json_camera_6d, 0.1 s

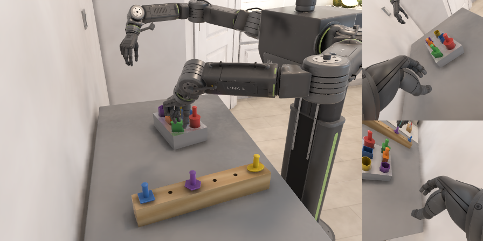R -208 -258 1275, 4 88 48, -30 46 -83, 48, tips 13 9 105, 20 70 106, 5 70 105, -8 34 55, -18 33 50. L -1 5 886, 4 87 49, 52 40 -75, 29, tips 13 -19 105, 20 -60 105, 5 -60 105, -9 -34 56, -18 -33 50. Base. Camera 610, -4 -88 -47
{"right": {"position": [-0.208, -0.258, 1.275], "rotation": [0.952, 0.113, -0.284, -0.304, 0.464, -0.832], "gripper": 0.048, "thumb": [0.013, 0.009, 0.105], "index": [0.020, 0.070, 0.106], "middle": [0.005, 0.070, 0.105], "ring": [-0.008, 0.034, 0.055], "little": [-0.018, 0.033, 0.050]}, "left": {"position": [-0.001, 0.005, 0.886], "rotation": [0.851, -0.286, 0.440, 0.524, 0.402, -0.751], "gripper": 0.029, "thumb": [0.013, -0.019, 0.105], "index": [0.020, -0.060, 0.105], "middle": [0.005, -0.060, 0.105], "ring": [-0.009, -0.034, 0.056], "little": [-0.018, -0.033, 0.050]}, "base": [0.000, 0.000, 0.000]}

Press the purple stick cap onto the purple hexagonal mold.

{"right": {"position": [-0.208, -0.258, 1.275], "rotation": [0.953, 0.113, -0.283, -0.302, 0.464, -0.833], "gripper": 0.048, "thumb": [0.013, 0.008, 0.105], "index": [0.020, 0.070, 0.106], "middle": [0.005, 0.069, 0.105], "ring": [-0.008, 0.034, 0.055], "little": [-0.018, 0.033, 0.050]}, "left": {"position": [0.013, 0.047, 0.836], "rotation": [0.841, -0.292, 0.455, 0.540, 0.390, -0.746], "gripper": 0.028, "thumb": [0.013, -0.019, 0.105], "index": [0.020, -0.060, 0.105], "middle": [0.005, -0.060, 0.106], "ring": [-0.009, -0.034, 0.055], "little": [-0.018, -0.033, 0.050]}, "base": [0.000, 0.000, 0.000]}
